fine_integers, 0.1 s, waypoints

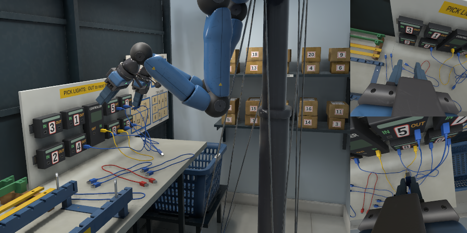R 543 -107 246, 33 0 -94, -1 -100 0, 15. L 458 338 332, 70 0 -71, -1 -100 0, 34. Base. Camera -189 1410 495, 33 -93 -19, -94 -33 -3
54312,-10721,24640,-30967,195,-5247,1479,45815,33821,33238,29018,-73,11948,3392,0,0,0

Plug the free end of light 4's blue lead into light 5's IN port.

57351,-8534,24932,-30205,209,-8586,0,45860,33776,33206,29021,-74,11947,3392,23,-8,-2
